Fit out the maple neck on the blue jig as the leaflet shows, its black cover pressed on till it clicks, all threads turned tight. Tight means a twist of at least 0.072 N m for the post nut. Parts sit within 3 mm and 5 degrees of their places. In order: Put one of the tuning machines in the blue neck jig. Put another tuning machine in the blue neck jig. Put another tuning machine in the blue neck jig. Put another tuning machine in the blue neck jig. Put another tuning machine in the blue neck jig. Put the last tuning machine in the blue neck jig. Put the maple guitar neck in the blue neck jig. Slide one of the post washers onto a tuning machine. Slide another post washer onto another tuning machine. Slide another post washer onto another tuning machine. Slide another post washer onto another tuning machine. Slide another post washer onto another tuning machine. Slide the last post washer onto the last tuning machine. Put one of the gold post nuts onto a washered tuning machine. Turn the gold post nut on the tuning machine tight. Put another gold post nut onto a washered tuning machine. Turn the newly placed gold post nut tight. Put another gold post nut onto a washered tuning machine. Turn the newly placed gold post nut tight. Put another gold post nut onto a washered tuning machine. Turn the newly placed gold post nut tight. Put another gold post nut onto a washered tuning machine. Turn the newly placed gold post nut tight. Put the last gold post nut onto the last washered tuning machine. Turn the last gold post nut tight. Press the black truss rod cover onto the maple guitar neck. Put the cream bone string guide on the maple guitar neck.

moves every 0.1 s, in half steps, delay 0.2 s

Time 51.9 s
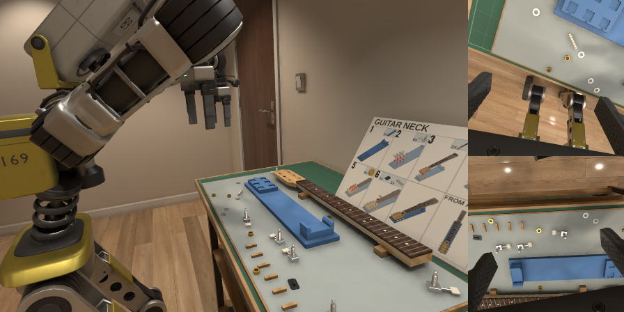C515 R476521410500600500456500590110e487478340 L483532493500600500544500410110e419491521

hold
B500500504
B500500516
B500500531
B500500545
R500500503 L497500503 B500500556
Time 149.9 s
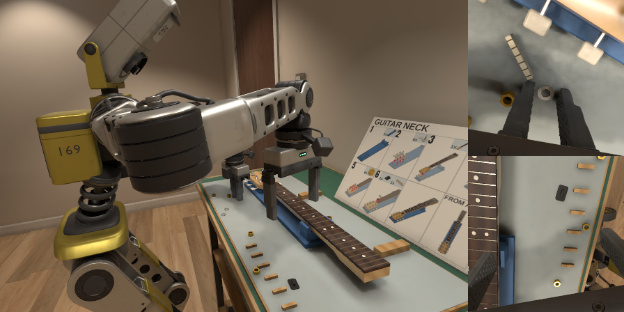C515 R522561374500600500418500443110e477513318 L494596470500600500552500414025e455524529

hold
hold
L500494500
L500478500
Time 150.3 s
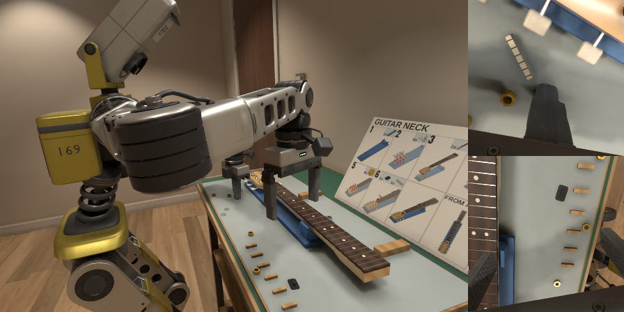C515 R522561374500600500418500443110e477513318 L494596470500600500552500414000e455524529

L501458501
L501442501
L508434506
L523428519
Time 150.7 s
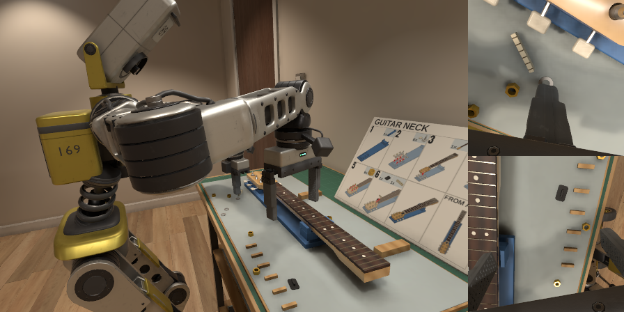C515 R522561374500600500418500443110e477513318 L494590471500600500552500414000e454521529

L540438534
L554458546
L558476547
L552486544500500503500
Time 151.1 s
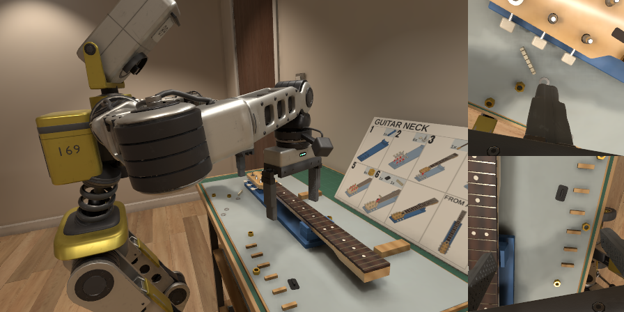C515 R522561374500600500418500443110e477513318 L500576476500600500552500414000e454514531

L541490535
L530494524
L519496515
L508498506
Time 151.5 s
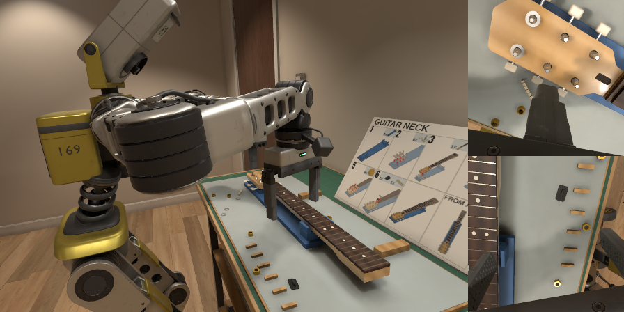C515 R522561374500600500418500443110e477513318 L511572484499600500552500414000e455513529

hold
hold
L489504491501500499525
L474508481
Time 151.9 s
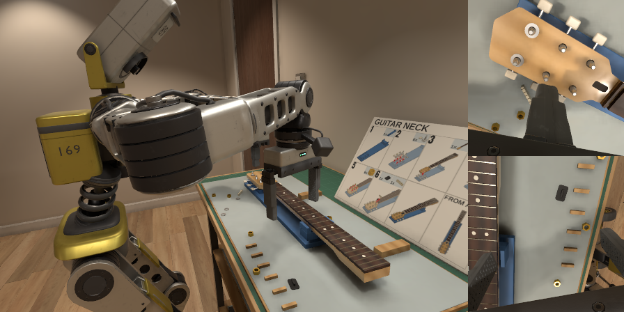C515 R522561374500600500418500443110e477513318 L513572486499600500552500414000e455513529

L461510470
L453512462
L445518456
L439524453499500499500
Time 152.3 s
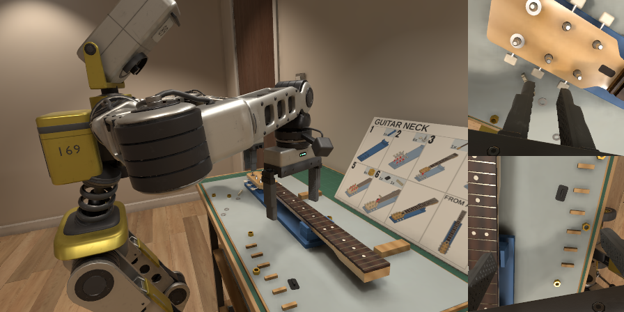C515 R522561374500600500418500443110e477513318 L506574481500600500552501414025e454513530

L448530459
L461534468
L474532478
L483526488
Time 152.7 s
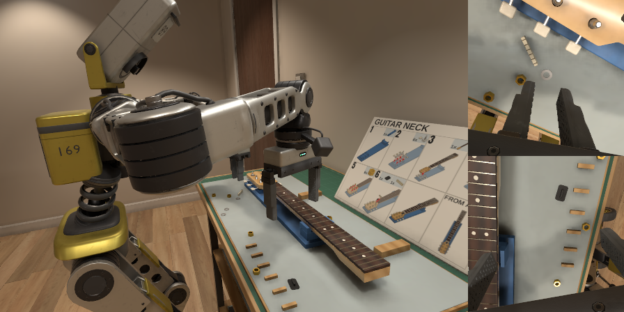C515 R522561374500600500418500443110e477513318 L494580472501600500552500414025e454515531

L492516494
hold
hold
hold
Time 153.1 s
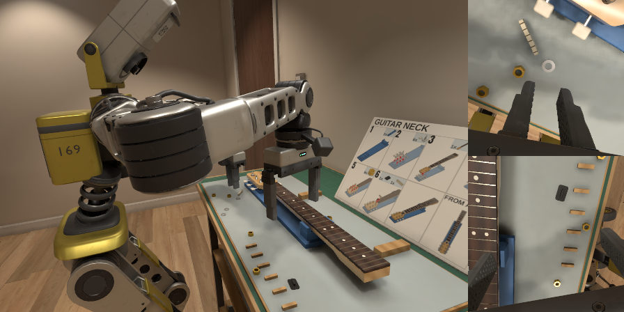C515 R522561374500600500418500443110e477513318 L491584469500600500552500414025e454518530

L506514503
L511532506
L511544506501502501500
L508548506
L504540502
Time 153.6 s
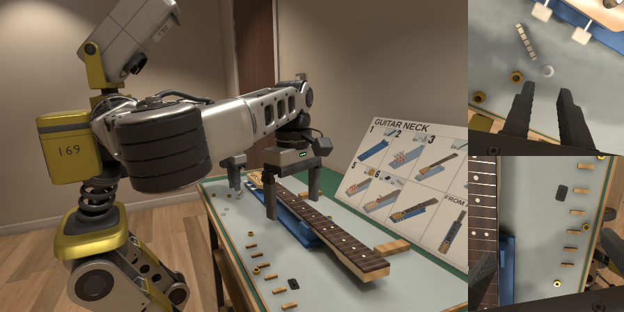C515 R522561374500600500418500443110e477513318 L492588470500600500552500414025e454520530

L501526501
L500512500
hold
hold
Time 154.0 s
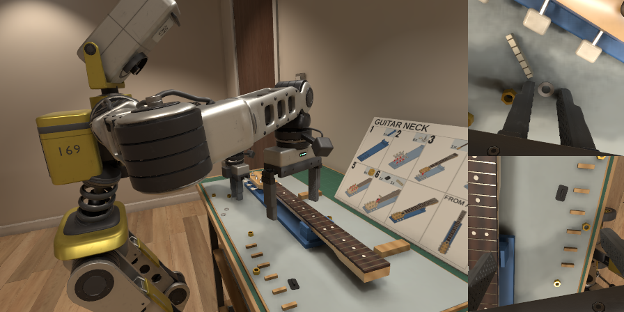C515 R522561374500600500418500443110e477513318 L494596470500600501551501414025e455525529

L500500500500500500475
hold
hold
hold
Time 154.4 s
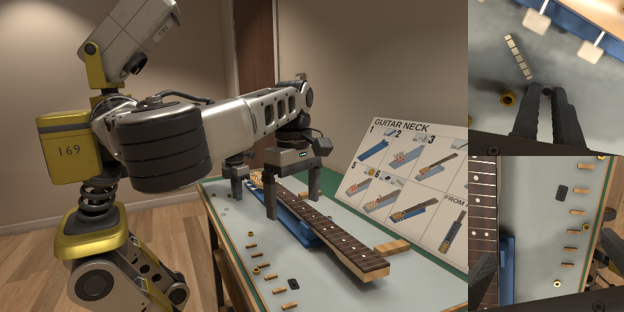C515 R522561374500600500418500443110e477513318 L494597470500600500551500414014e455525529

L500496500
L500480500e501482501
L500458500
L503436503
L510420507
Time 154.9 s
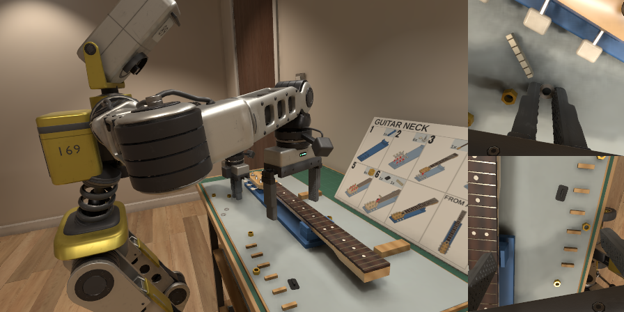C515 R523561374500600500418500443110e477512318 L494595470500600500551500414015e455523529

L532424528
L555438547500498500500
L563458553
L561478550
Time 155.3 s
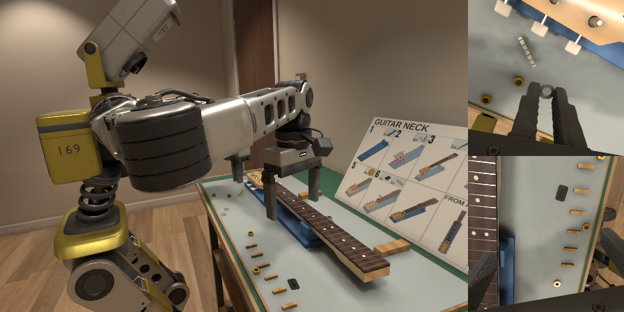C515 R522561374500600500418500443110e477512318 L497579473500600500551500414015e454515530

L548488540
L533492529
L517496515
hold
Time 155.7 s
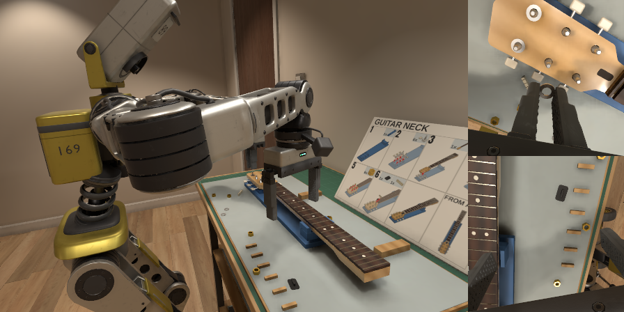C515 R522561374500600500418500443110e477512318 L510573484500600500552500414015e455512530

L500500500
hold
L500502500
L500514500
L500526500
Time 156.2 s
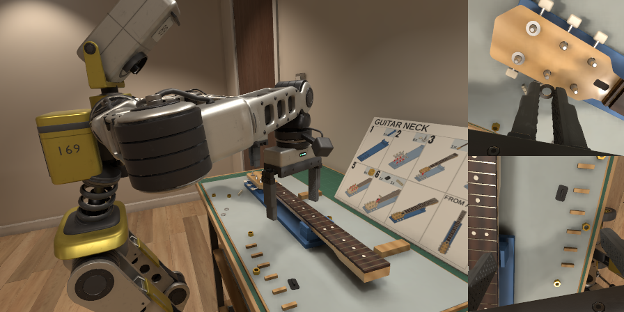C515 R522561374500600500418500443110e477512318 L512572485500600500552500414015e455512529

L500532497
L500536497
L499536499499500501500
L500530500
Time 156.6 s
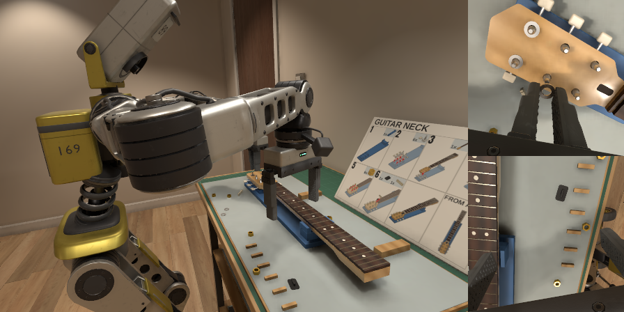C515 R522561374500600500418500443110e477512318 L512577485500600500552500414015e455515529

L500522500
L500514500
hold
L500502500
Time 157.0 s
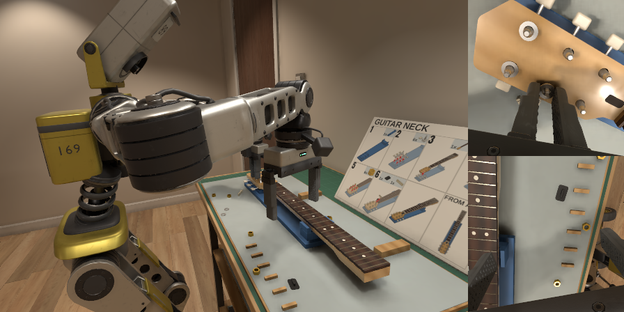C515 R522561374500600500418500443110e477512318 L512583485499600500552500414015e455518529

hold
hold
L500500500500500500510
hold
hold
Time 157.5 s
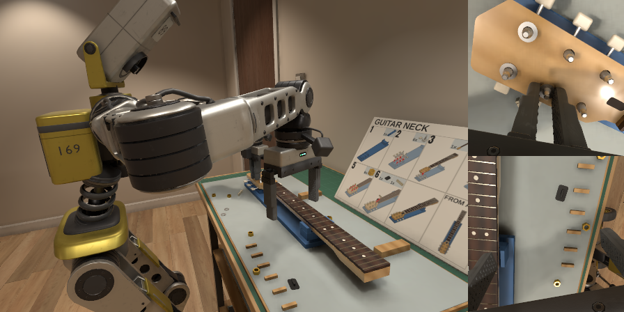C515 R522561374500600500418500443110e477512318 L512584485500600500552500414015e455519529

hold
L500490500
L500474500
L490466490
L474468469
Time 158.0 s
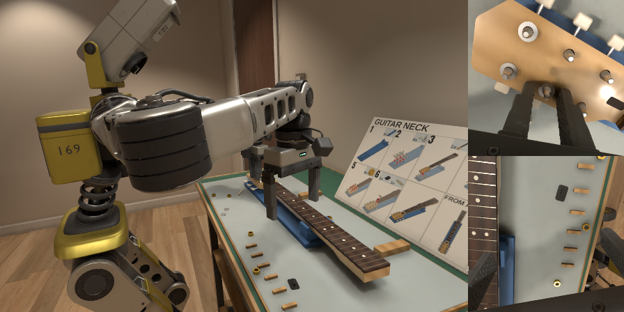C515 R522561374500600500418500443110e477512318 L512583485500600500552500414025e455518529

L458478449
L447488435
L441496429500500500500
L440500427
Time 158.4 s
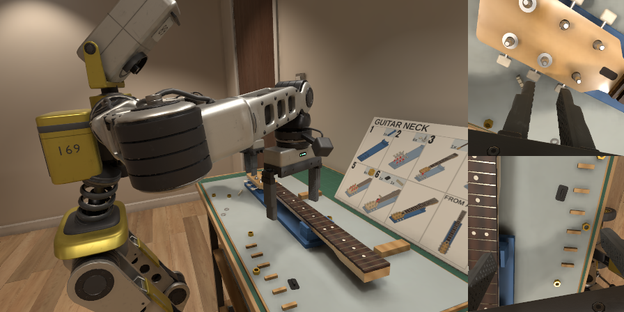C515 R522561374500600500418500443110e477512318 L506577479500600500552500414025e455515529

L440502427500500500500
L441506429e519498474
L447514435e519500471
L458524446
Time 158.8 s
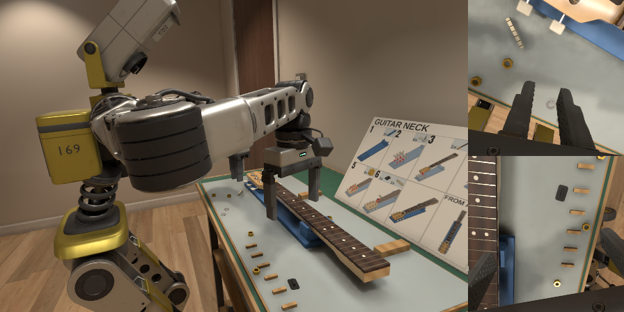C515 R522561374500600500418500443110e477512318 L493577463500600500552500414025e457515526

L470530462
L481530477
L489520488
L496510496
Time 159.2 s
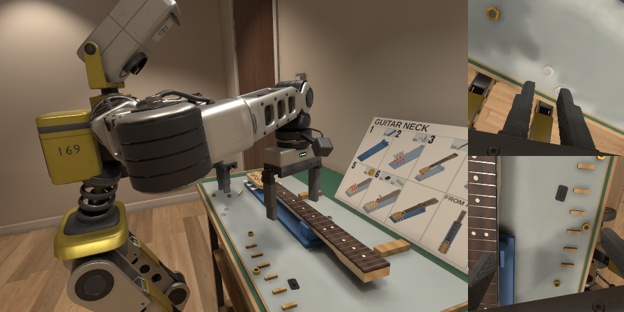C515 R522561374500600500418500443110e477512318 L483581451500600500552500414025e461516519

L499502499
hold
hold
L506516503
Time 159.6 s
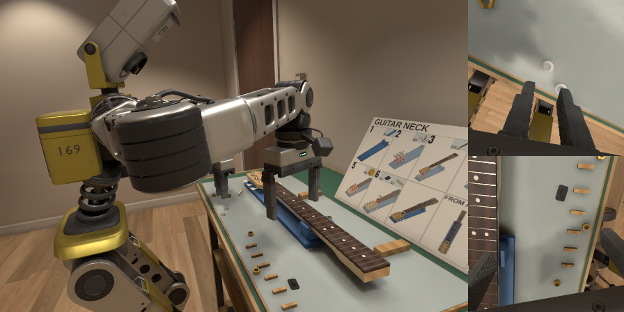C515 R522561374500600500418500443110e477512318 L482584450500600500552500414025e462518518

L510532507
L511544509
L510548507
L507540504
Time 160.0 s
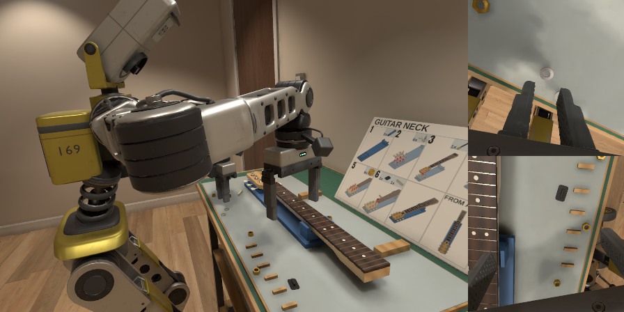C515 R522561374500600500418500443110e477512318 L483589451500600500552500414025e461520518

L501526501
L500512500
hold
hold
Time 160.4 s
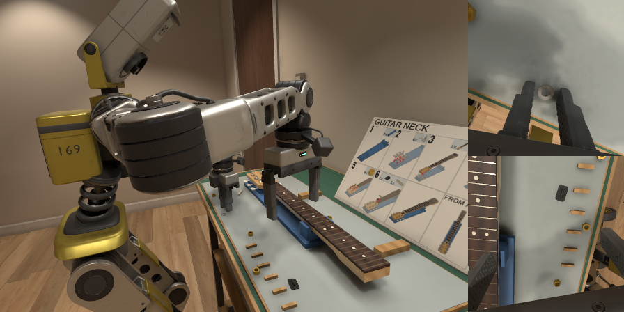C515 R522561374500600500418500443110e477512318 L484596451500600500552500414025e461524518

L500500500500500500475
hold
hold
hold
L500498500
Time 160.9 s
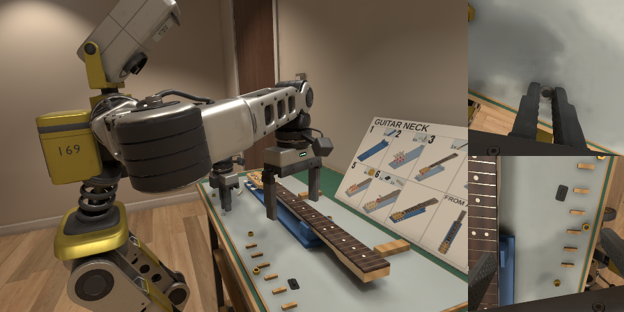C515 R522561374500600500418500443110e477512318 L484597451500600500552500414015e461525518

L500482500
L500462500
L501442501
L505430506
L522428523
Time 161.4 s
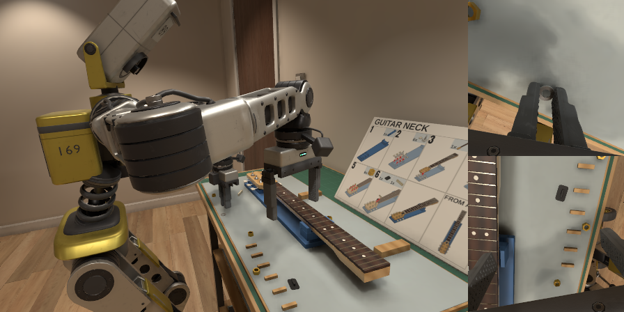C515 R522561374500600500418500443110e477512318 L484592451500600500552500414015e461522518

L543436542
L559460557
L567482566
L571490570
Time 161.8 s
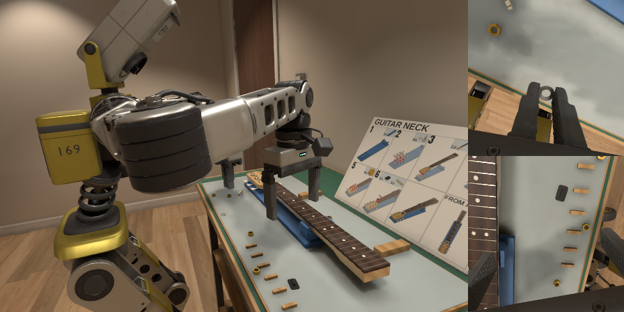C515 R522561374500600500418500443110e477512318 L489577456500600500552500414015e460514522

L571492573501500499500
L570492572
L570492569
L563492561
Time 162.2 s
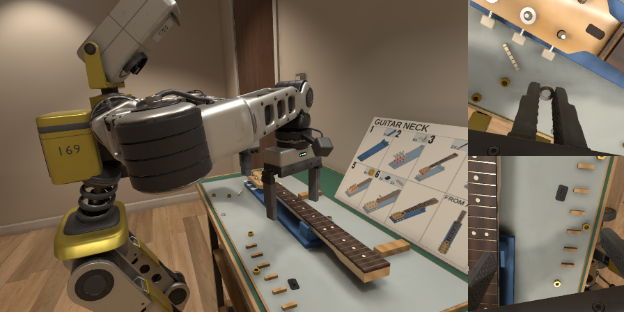C515 R522561374500600500418500443110e477512318 L505574471500600500552500414015e457513526

L552494550
L538496538
L527498526
L514498515
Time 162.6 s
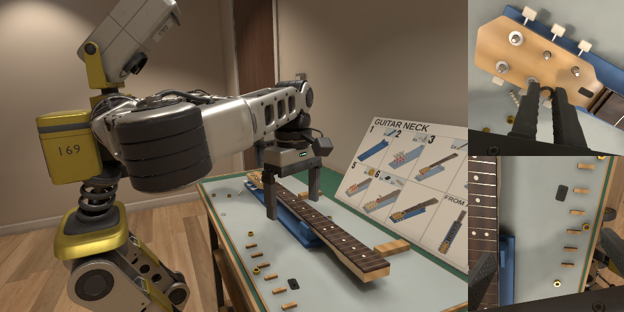C515 R522561374500600500418500443110e477512318 L519572485500600500552500414015e458513524

hold
hold
hold
L501514499
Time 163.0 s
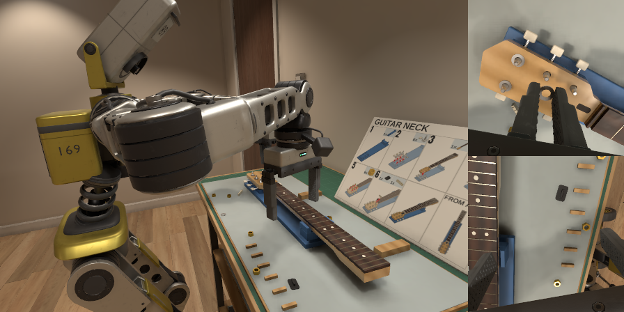C515 R522561374500600500418500443110e477512318 L523572489500600500552500414015e459513523

L501526499
L500534500
L500536500
L500536500
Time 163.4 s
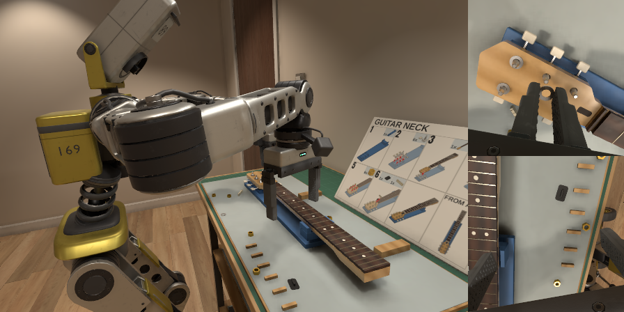C515 R522561374500600500418500443110e477512318 L523575488500600500552500414015e459515523

L500532500501500501500
L500522500
L500514500
L500508500
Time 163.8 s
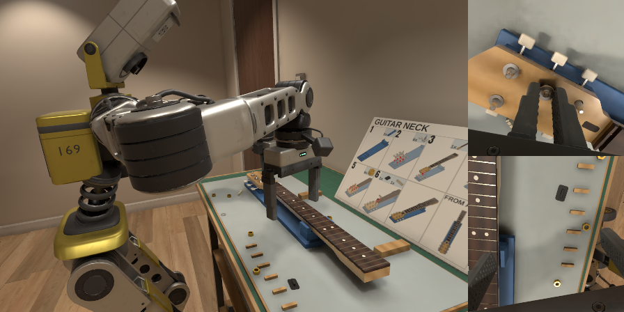C515 R522561374500600500418500443110e477512318 L523582488500600500552500414015e460518522

hold
hold
L500500500500500500510
hold
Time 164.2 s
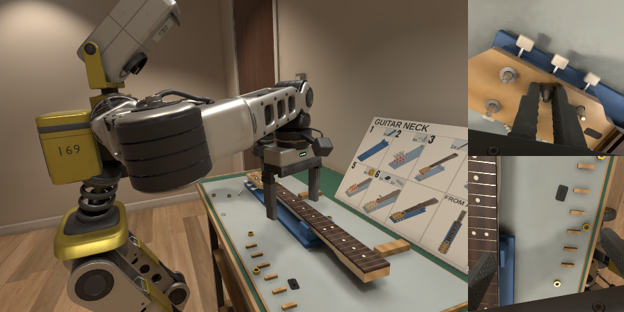C515 R522561374500600500418500443110e477512318 L523584488500600501552501414015e460519522

hold
hold
L500496500
L499482499
L495466494
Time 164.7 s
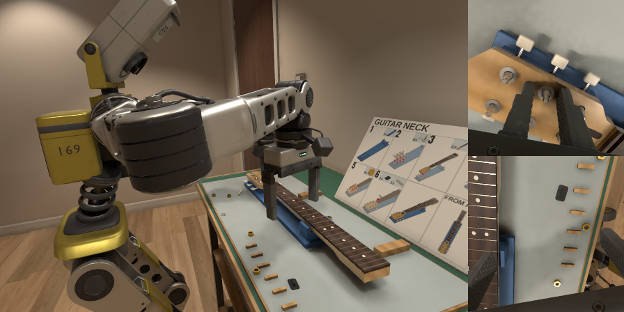C515 R522561374500600500418500443110e477512318 L523584488500600501552501414025e460519522

L477464475
L459470453
L444484435
L436496426
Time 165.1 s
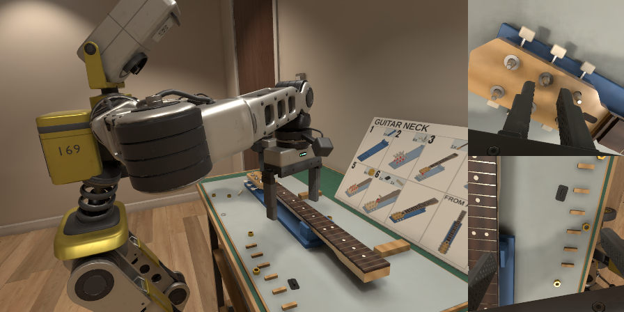C515 R522561374500600500418500443110e477512318 L521578486500600501552501414025e459516523

L432500424
L430500423e506494492
L432500421497500500500e510492482
L432500421
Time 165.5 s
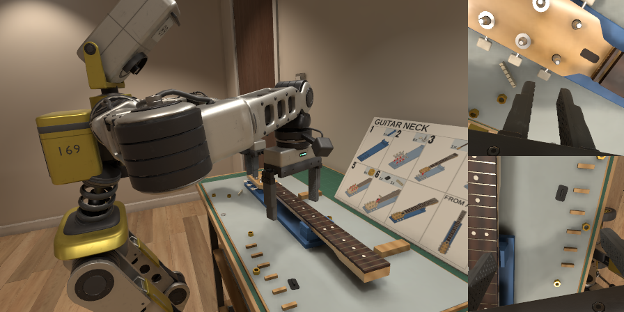C515 R522561374500600500418500443110e477512318 L506576471500600501552501414025e459515524

L432502421
L434504424
L443516433
L454528448
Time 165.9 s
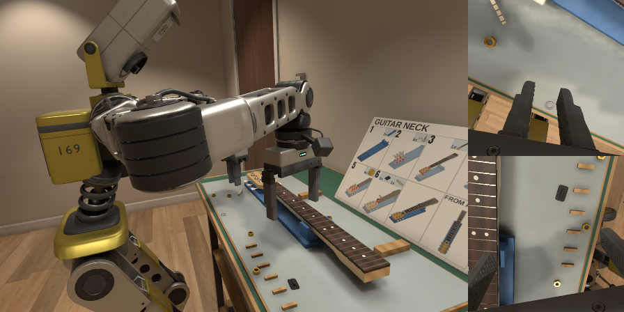C515 R522561374500600500418500443110e477512318 L491577453500600500552500414025e461514519

L469532464
L482530481
L492518491
hold
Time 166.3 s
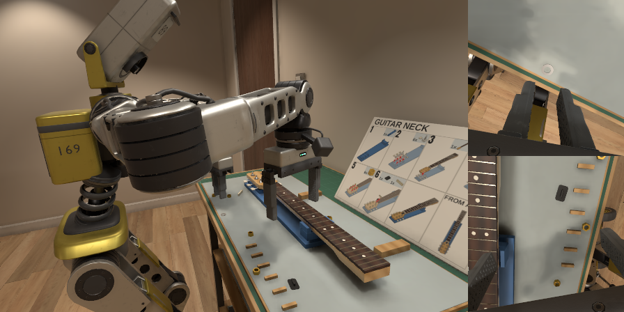C515 R522561374500600500418500443110e477512318 L480582442500600500552500414025e465517512

hold
L506516503
L510534507
L511546509
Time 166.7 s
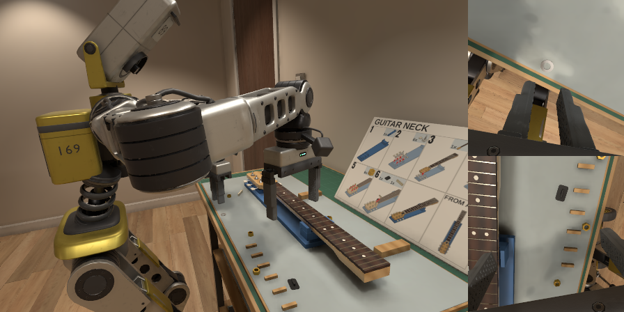C515 R522561374500600500418500443110e477512318 L479584441500600500552500414025e465518511

L510550507
L505540506
L501526501
L500514500
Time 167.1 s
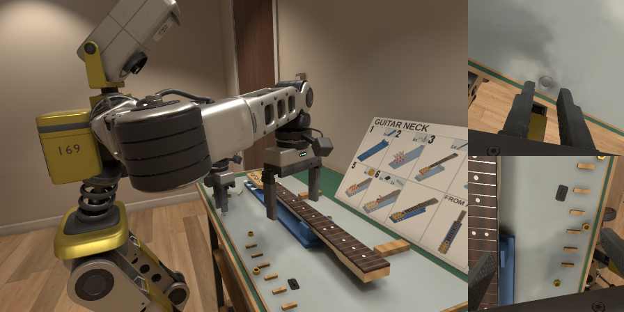C515 R522561374500600500418500443110e477512318 L481593442500600500552500414025e464523511

L500504500
hold
hold
L500502500500500500475
hold
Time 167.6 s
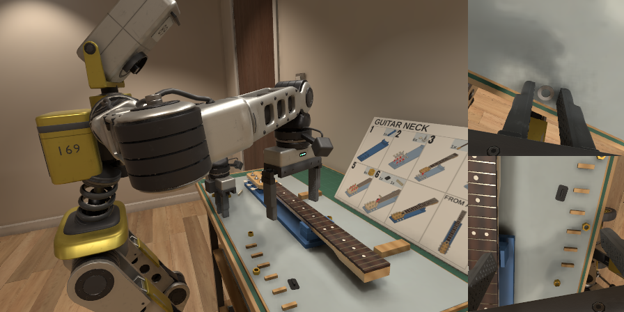C515 R522561374500600500418500443110e477512318 L481597442500600500552500414025e464525511

hold
hold
L500492500
L500472500
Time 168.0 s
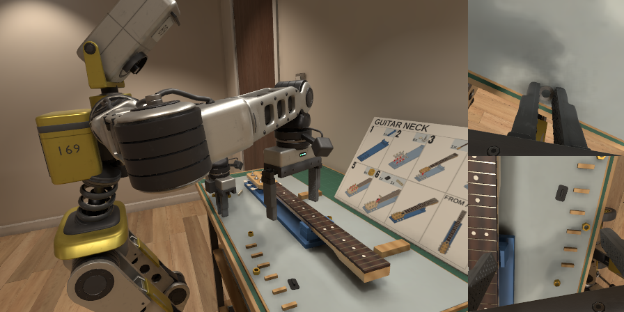C515 R522561374500600500418500443110e477512318 L481597442500600500551500414015e464525511

L501448501
L504426504
L518422519
L541434541
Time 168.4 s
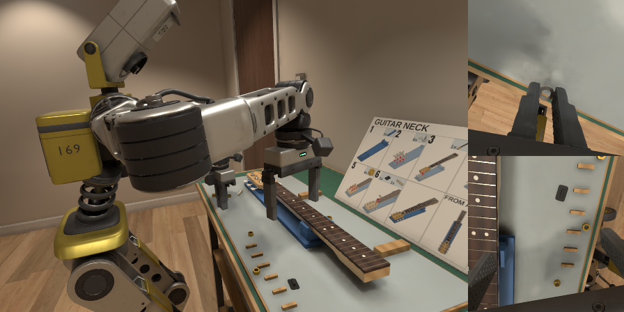C515 R522561374500600500418500443110e477512318 L482588443500600500551500414015e464521511

L559454560
L570474572
L575488575
L574492576
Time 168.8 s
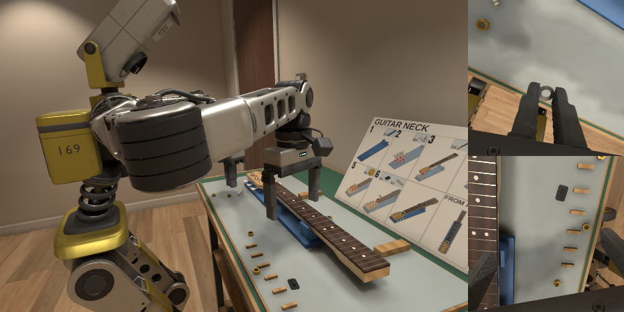C515 R522561374500600500418500443110e477512318 L492575453500600500551500414015e462514517

L570492572
L563492564
L551492551
L537494537
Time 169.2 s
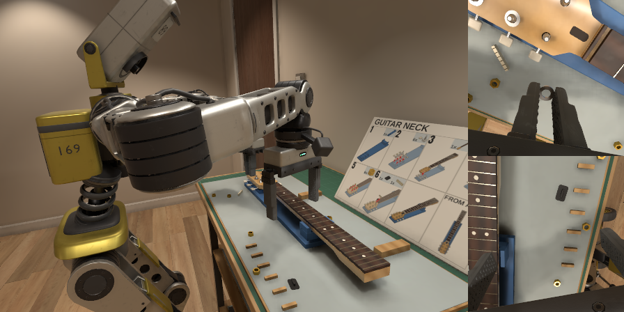C515 R522561374500600500418500443110e477512318 L508573468500600499551500414015e460513522

L523496522
hold
L501500501
hold
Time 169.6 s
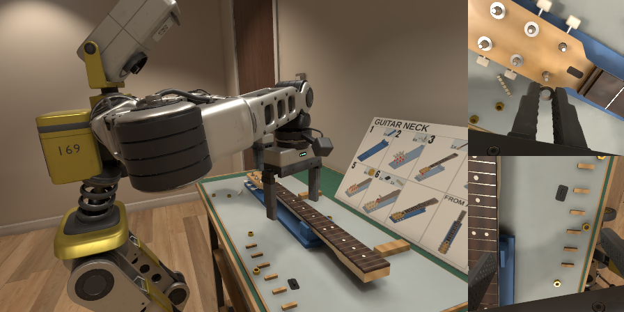C515 R522561374500600500418500443110e477512318 L516572475500600500552500414015e460513522

hold
L500514500
L500526500501500501500
L499534499
L499536499
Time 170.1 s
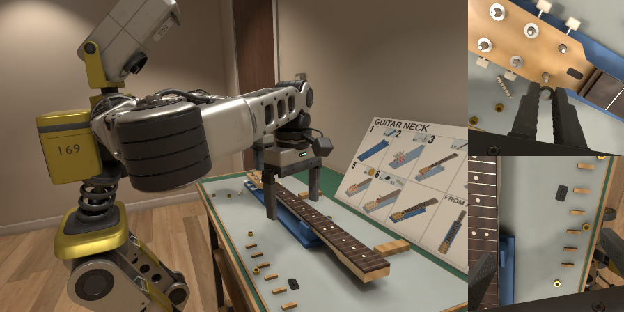C515 R522561374500600500418500443110e477512318 L516573476500600500552500414015e460513522

L500534500
L500528500
L499522499
L500514500
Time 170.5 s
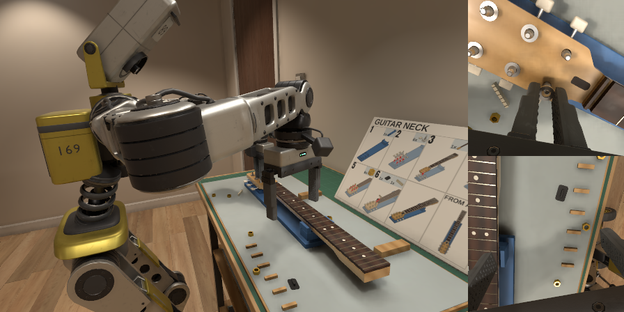C515 R522561374500600500418500443110e477512318 L515581476499600500552501414015e460517521

L500508500
hold
hold
R500500500500500500460 L500500500500500500510
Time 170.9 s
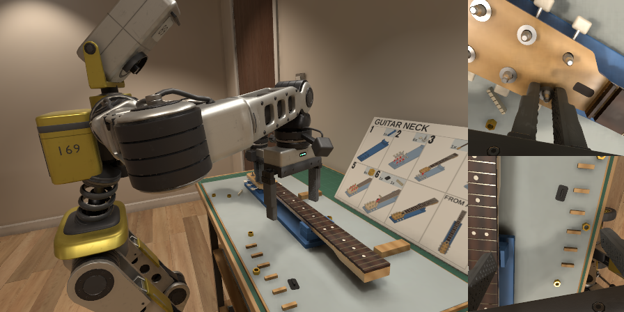C515 R522561374500600500418500443110e477512318 L515584475500600500551501414015e460519520

R500500500500500500460
R500500500500500500460
R500500500500500500460
R500500500500500500460
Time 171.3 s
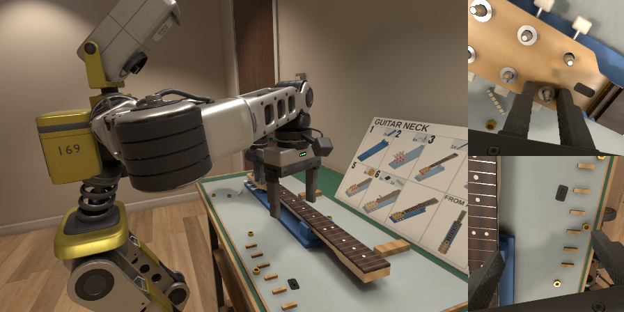C515 R522561374500600500418500443077e477512318 L515584475500600500551501414025e460519521

R500500500500500500486
R500502497 L500498500
R499506482 L500482500
R497514465500502500500 L499464501
